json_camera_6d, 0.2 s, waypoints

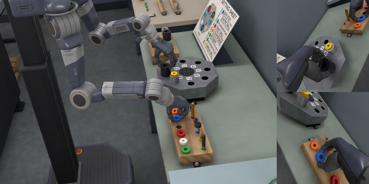R 163 107 1520, 9 81 58, 81 -40 42, 26, tips 15 26 124, 25 67 126, 6 66 125, -10 40 63, -21 39 57. L 129 -128 1726, 9 81 58, -90 -17 39, 40, tips 15 -19 124, 24 -74 125, 5 -74 125, -10 -43 56, -22 -42 51. Base. Camera 1820, -9 -81 -58
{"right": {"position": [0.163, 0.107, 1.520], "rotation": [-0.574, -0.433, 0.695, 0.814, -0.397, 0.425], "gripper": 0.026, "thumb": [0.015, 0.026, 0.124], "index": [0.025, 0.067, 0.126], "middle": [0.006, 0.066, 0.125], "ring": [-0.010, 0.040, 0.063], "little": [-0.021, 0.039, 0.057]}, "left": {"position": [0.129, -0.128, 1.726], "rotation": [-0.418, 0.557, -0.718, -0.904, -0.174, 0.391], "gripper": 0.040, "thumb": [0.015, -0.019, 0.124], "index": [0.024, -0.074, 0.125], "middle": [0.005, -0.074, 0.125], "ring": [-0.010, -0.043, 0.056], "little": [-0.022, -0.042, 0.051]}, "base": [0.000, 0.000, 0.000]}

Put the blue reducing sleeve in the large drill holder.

{"right": {"position": [0.162, 0.109, 1.521], "rotation": [-0.575, -0.434, 0.694, 0.813, -0.396, 0.426], "gripper": 0.010, "thumb": [0.020, 0.064, 0.107], "index": [0.021, 0.047, 0.119], "middle": [0.005, 0.047, 0.117], "ring": [-0.010, 0.040, 0.060], "little": [-0.020, 0.039, 0.054]}, "left": {"position": [0.129, -0.127, 1.726], "rotation": [-0.418, 0.557, -0.718, -0.904, -0.177, 0.389], "gripper": 0.025, "thumb": [0.018, -0.058, 0.111], "index": [0.021, -0.053, 0.119], "middle": [0.006, -0.055, 0.119], "ring": [-0.010, -0.042, 0.056], "little": [-0.022, -0.042, 0.051]}, "base": [0.000, 0.000, 0.000]}
